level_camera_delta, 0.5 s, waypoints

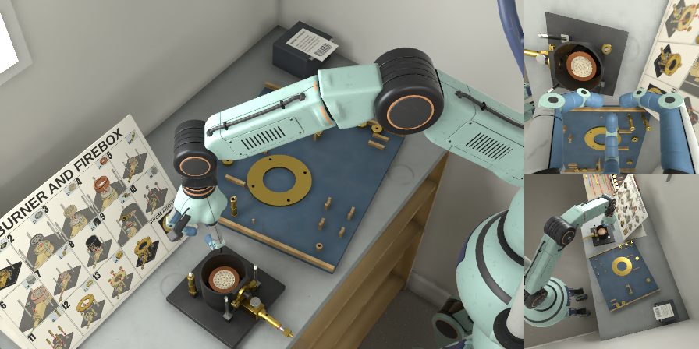R -116 1091 727, -2 100 1, -55 -1 83, 25, tips 0 -20 132, 17 10 132, -18 10 132. Base. Camera 1229, 0 78 62, 100 0 0

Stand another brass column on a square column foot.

R548519625499512499501t500500500i500500500m500500500
